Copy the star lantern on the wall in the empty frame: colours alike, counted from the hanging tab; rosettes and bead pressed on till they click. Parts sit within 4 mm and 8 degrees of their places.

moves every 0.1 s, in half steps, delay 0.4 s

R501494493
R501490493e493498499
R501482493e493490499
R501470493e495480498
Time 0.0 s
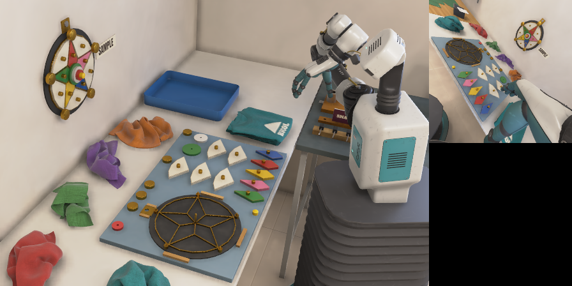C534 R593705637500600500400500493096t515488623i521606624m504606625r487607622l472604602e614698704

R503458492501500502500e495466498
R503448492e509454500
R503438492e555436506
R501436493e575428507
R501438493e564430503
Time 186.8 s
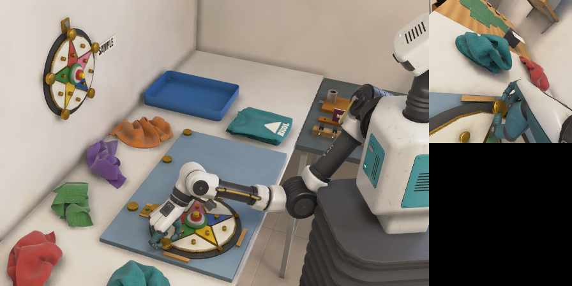C534 R478776525498600500424499436019t518523607i518569608m506545563r490543556l478542551e573739541

R502500499
R502494499
R502488499
hold
hold
hold
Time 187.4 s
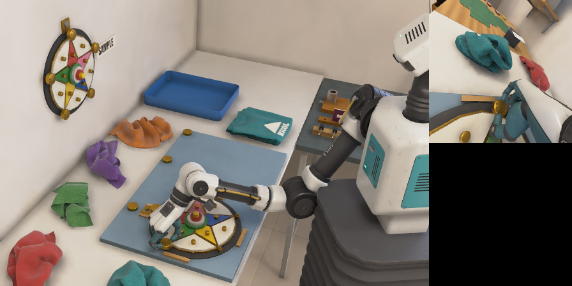C534 R478776525499600500424499436019t518523607i518568608m507545562r490543556l478542551e573739541

hold
hold
R502496499t500509497i501490496
R502498499t500500499i500499500
Rt500498500i500502500
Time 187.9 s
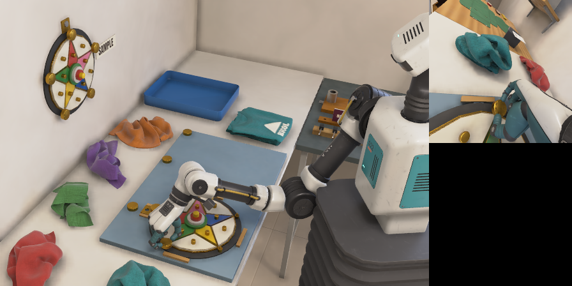C534 R478775525500600500424500435018t518523608i518568609m507545562r490543556l478542551e573739541

R502498499t500495500i500504500
R504498498t498492501i499511499m500499503r500499502l500499501
R504496498t498495500i498509499m500499506r501497503l501498505
R504486498t499498499i499505499m500500507r500498506l500499503
R499474503i499500499m500500506r500499504l501499505
R486462521500506500500m500500505l500500503
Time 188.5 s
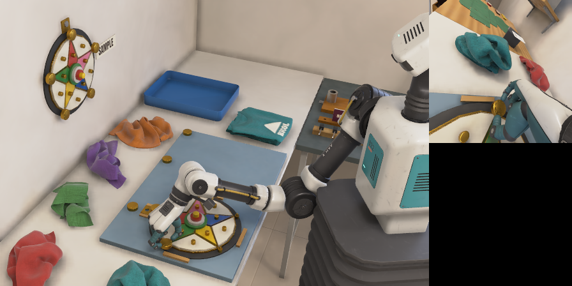C534 R478775526499600500424500435024t518519608i518571609m507545562r490543556l478542551e573739541

R472458541500512500500m500499504r500500502
R453464571500520500500r500500502l500500502
R439472591500524500500r500500502
R428482606500528500500m500500501r500500502
R426490607500530500500r500500502l501499501
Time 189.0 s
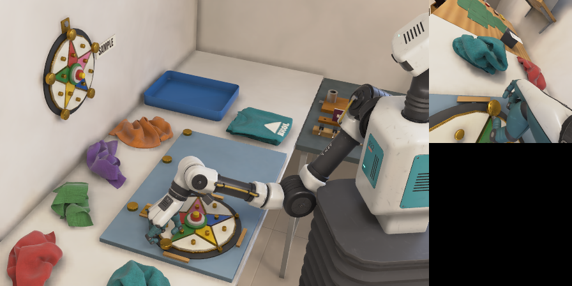C534 R476771528500600500422500437030t516516607i516578607m507544572r490540562l478540557e572738542

R428500606500530500500r500500502
R431508602501528502500
R440518589501524502500
R453526571501520502500
R471528544501514502500
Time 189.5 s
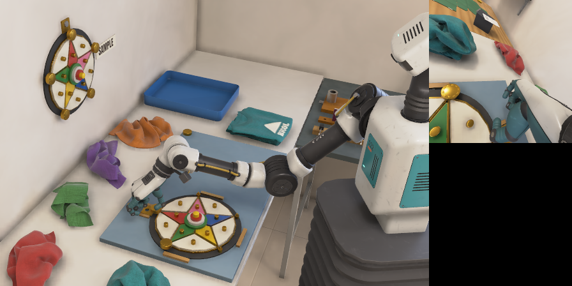C534 R460767551501600500411500455030t516516607i516578607m507543574r490540565l479540559e560731555

R487524522
R496514506
hold
hold
hold
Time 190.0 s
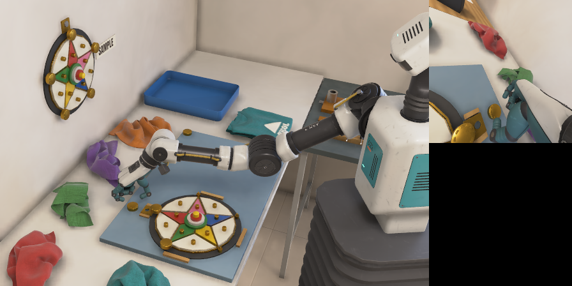C534 R448772569501600499404500471030t516516607i516578607m507543574r490540566l479539559e549718561

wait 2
R505512497500502500500
R505524497
R505528497
R504516498
R504508498503500501500
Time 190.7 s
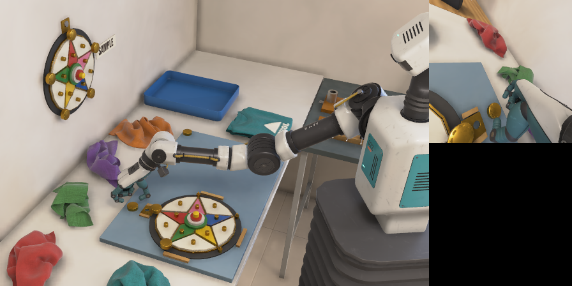C534 R447774569500600500404500471030t516516607i516578607m507543574r490540566l479539559e548717561

R504504498
hold
hold
hold
hold
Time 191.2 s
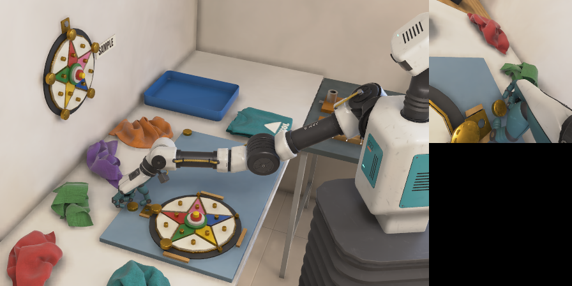C534 R448780569500600501404500472030t516516607i516578607m507543574r490540566l479539559e547716560

hold
hold
R505494497
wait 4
Rt500505499i500495500
hold
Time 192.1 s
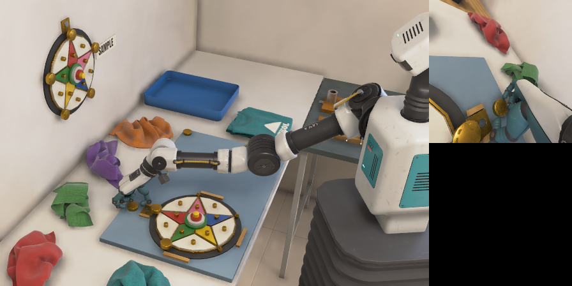C534 R448780569500600501404500472030t516516607i516578607m507543574r490540566l479539559e547717560

Rt501505500i501495500
Rt501503500i501495500
Ri500495500
Rt500502500i500495500
Rt500499500i500500501
Rt499500499i500498499m500500499r500500499
Rt500504498i501495497m500500497r500500497l500500497
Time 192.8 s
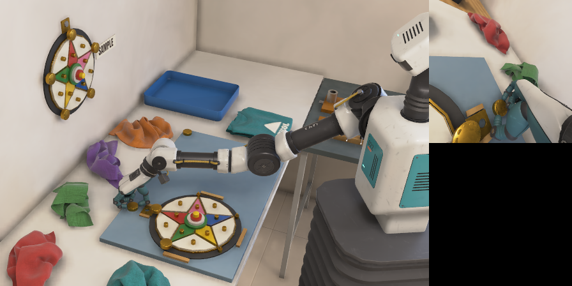C534 R448780569500600501404500472021t517522606i517571607m507543574r490540566l479539559e547716560

Rt500507498i501492496
R502492499i501493498m500500497r500500497l501500497
R504484498t501508498i502491498m500500497r500500497l501501498
R510470493500496500500m500500497l501501498
R523456484500490500500t501508497i502490496m500500497r500500497l500500498
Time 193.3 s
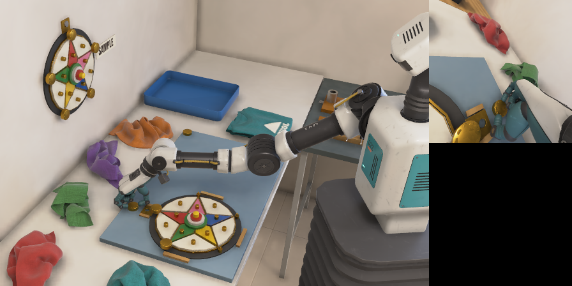C534 R448780569500600501404500472018t517523606i517568607m507543572r490540564l479539558e547716560

R542450472500480500500i501490496m500500497l500500498
R562454459500470500500m500500497r500501497l500500498
R576462450500462500500
R581470448499458498500m500500497r500501498l500501498
R579478449499458498500
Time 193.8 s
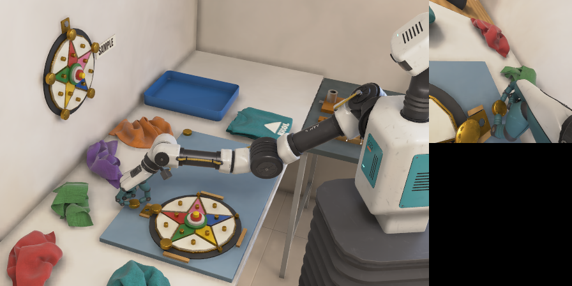C534 R450774568500600501405500468018t517523607i518568608m507543568r490540560l479540554e550719561

R579484449499458498500
R580488446499458498500m500501499r499501499l500501499
R580490446499458498500
R580492446499458498500
R580494446499458498500
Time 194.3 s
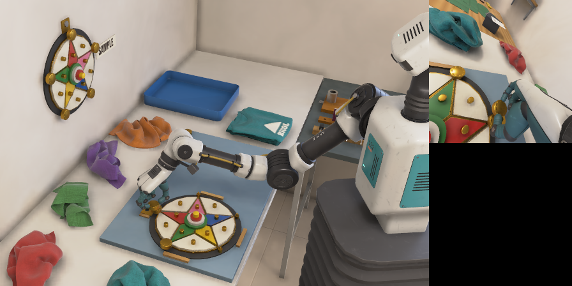C534 R468767556499600501420500440018t517523607i517568608m507544563r490541557l478541551e563731564

R580496446497458499500
R578498447497458499500
R578500447499458498500
R578502447499458498500
R579506444499460498500
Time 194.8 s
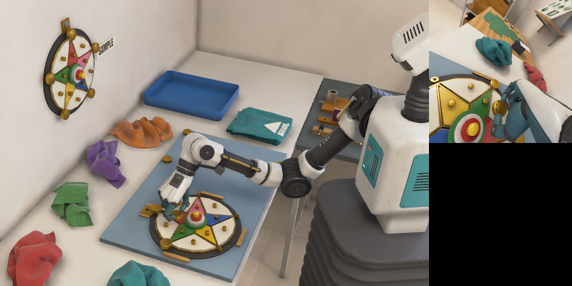C534 R487765544499600501444500417018t517523607i517568608m507544563r490542556l478542551e573738563

R580510446499460498500
R573514450499462498500
R563518457499466498500
R546520468501474497500
R532522479501484497500
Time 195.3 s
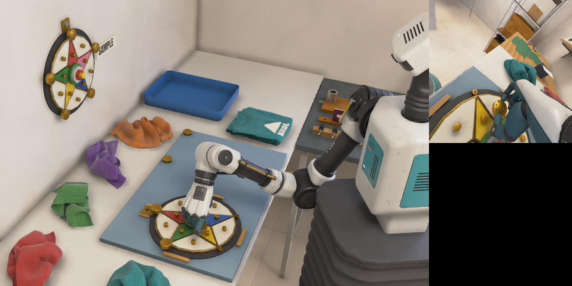C534 R505767532499600500475500403018t517523607i517568608m507544563r490542556l478542551e582744557

R516516487500492500500
hold
R503500496
hold
hold
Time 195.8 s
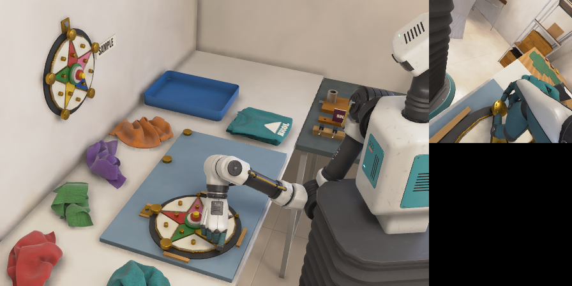C534 R518772524500600500497500400018t517523607i517568608m507544563r490542556l478542551e589746548

hold
hold
R497498499
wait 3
R503500496
R503504496i501491497m500501500r500501500
R503506496
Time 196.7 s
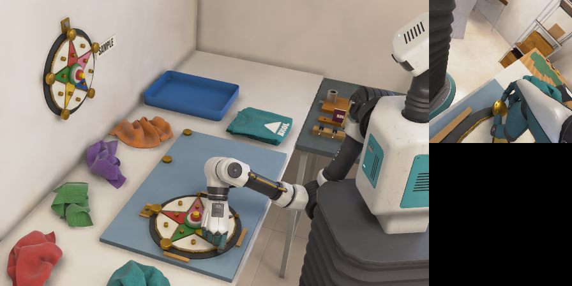C534 R518773524500600500498500400018t517523607i517568608m507544563r490542556l478542551e590746547

R503504496
R501502497
R501502497
R502502499
R501504497
hold
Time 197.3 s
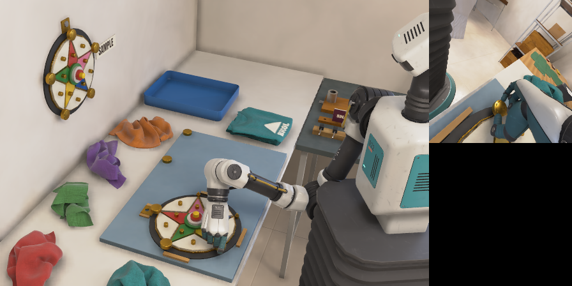C534 R518774524500600500498500400018t517523607i517568608m507545563r490543556l478542551e591747547

hold
hold
R501502497t501513494i502487494l500500501
R502508499502502499500t501516493i503484493
R502514499t501517492i503482492
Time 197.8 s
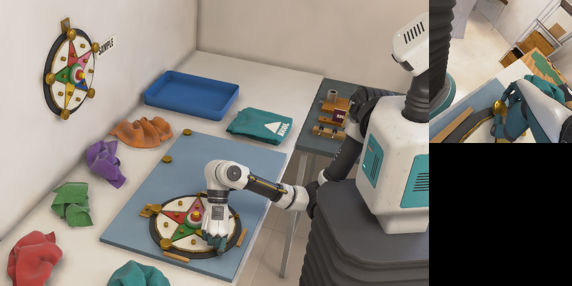C534 R518775524500600500498500400018t517523607i517568608m507545563r490543556l478542551e591747547

R501516497l501500500
R501520497500500500500t502517493
R502524499
R502524499
hold
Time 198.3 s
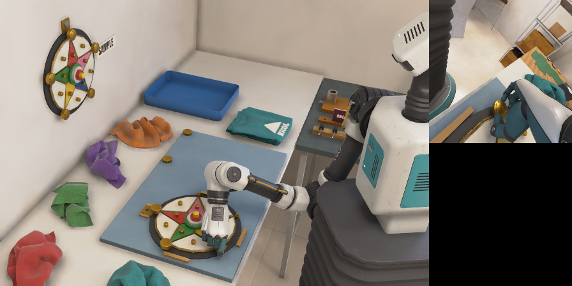C534 R518776524500600500497500400018t517524607i517568608m507545563r490543556l478542551e591747547

hold
hold
R502510499
R502500499
R502494499
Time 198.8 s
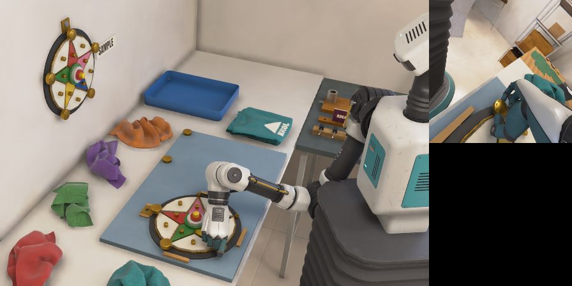C534 R518776524498600500497500400018t517523606i517568607m507545563r490543556l478542551e591747547

R501490497
R502490499
R502490499t501513495i503486494r500501499l500500499
R502492499t501514494i503486493
Rt501516493i503484492
Rt501518492i503483491
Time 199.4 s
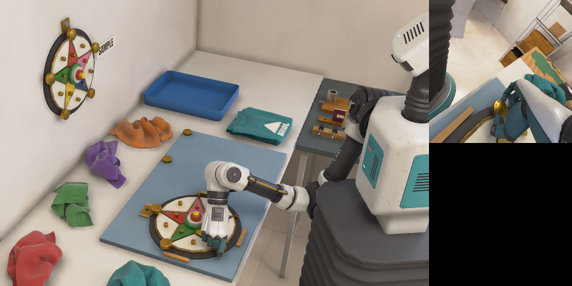C534 R518776523500600500497500400018t517523607i517567608m507545563r490543556l478542551e591747547

R501496497t500509496i501491496
R501498497t501500500i501500500
R502500499t500498500i500502500
R502500499t500495500i500504500
R502500499t498490501i498511499m500499503r500498502l500499501
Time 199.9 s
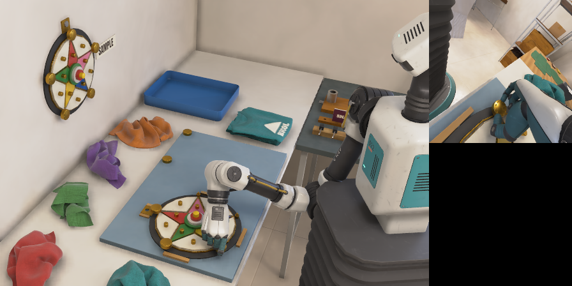C534 R518775524500600500497500400018t517523608i517567609m507545563r490544555l478542550e591747547

Rt498494500i498511499m500499506r500499503l500499503
R502490499t499498499i499506499r500498507l501498506
R500480500m500500506r500499504l501499504
R494468514500508500500t500501499i500499500m500500505r500497504
R485462537500518500500i500499500m500499505r500498503l500500502
